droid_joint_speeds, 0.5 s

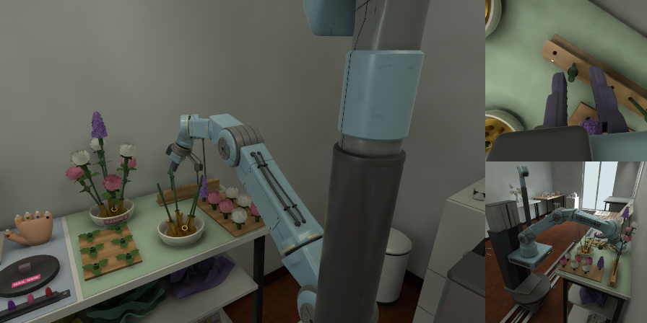R joints 3 50 -2 50 3 71 -72, 790 12 126, 36 30 -88, 64 -77 0, 23. Torso joints 357. Base. Camera -179 392 534, 76 -55 -35, -59 -81 0

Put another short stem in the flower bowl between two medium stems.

[0.00, 0.04, 0.00, -0.05, 0.00, 0.01, 0.00, 0.68, 0.000, 0.000, 0.000, 0.000]
